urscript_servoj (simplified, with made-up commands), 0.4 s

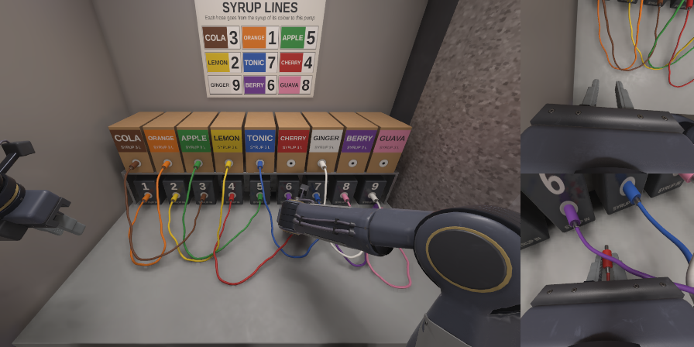R joints -28 28 -4 103 -74 44 90, 569 -132 17, 67 -23 -71, -33 -95 0, 17. L joints -29 -21 -23 87 -28 86 -4, 342 387 217, 43 0 -90, 0 -100 0, 30. Torso joints 338. Base. Head 0 31. Camera 61 1 515, 86 0 -52, 0 -100 0
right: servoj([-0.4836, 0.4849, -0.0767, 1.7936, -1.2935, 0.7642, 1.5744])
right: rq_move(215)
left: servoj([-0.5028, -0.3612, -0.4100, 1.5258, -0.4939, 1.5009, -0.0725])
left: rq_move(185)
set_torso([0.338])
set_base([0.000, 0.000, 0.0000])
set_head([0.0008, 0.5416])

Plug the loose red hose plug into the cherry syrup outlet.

right: servoj([-0.4947, 0.4785, -0.0712, 1.7968, -1.2854, 0.7781, 1.5741])
right: rq_move(254)
set_base([0.000, 0.000, 0.0002])
set_head([-0.0004, 0.5437])
